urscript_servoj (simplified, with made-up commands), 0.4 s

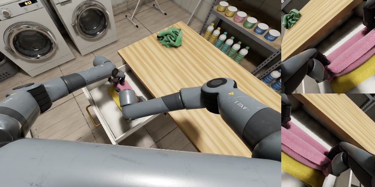R joints 56 12 -104 83 43 -78 152, 412 61 736, -17 22 -96, 61 -74 -28, 9, tips 18 38 122, 25 62 124, 6 63 124, -14 58 121. L joints 37 37 -62 70 63 -46 -16, 570 196 734, -18 21 -96, -61 74 28, 7, tips 16 -37 123, 25 -59 124, 6 -61 124, -13 -55 121. Torso joints 746. Base. Head 5 62. Camera 115 6 1482, 47 4 -88, 9 -100 0
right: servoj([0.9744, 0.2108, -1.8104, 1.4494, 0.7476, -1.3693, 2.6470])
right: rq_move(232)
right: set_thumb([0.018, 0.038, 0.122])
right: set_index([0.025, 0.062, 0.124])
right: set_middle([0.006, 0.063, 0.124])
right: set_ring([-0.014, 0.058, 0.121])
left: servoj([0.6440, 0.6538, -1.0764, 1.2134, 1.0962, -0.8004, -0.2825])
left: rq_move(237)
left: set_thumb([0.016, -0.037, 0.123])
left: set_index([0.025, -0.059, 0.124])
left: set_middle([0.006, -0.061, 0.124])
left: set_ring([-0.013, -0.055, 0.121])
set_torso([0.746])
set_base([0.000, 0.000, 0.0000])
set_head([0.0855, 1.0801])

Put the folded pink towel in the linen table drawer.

right: servoj([0.9398, 0.2574, -1.7617, 1.4527, 0.7967, -1.2483, 2.5664])
right: rq_move(255)
right: set_thumb([0.020, 0.063, 0.111])
right: set_index([0.024, 0.046, 0.118])
right: set_middle([0.006, 0.055, 0.121])
right: set_ring([-0.014, 0.057, 0.121])
left: servoj([0.7060, 0.5821, -1.1281, 1.1002, 1.0870, -0.9151, -0.2613])
left: rq_move(255)
left: set_thumb([0.021, -0.064, 0.111])
left: set_index([0.024, -0.042, 0.118])
left: set_middle([0.006, -0.053, 0.121])
set_head([0.0833, 1.0790])
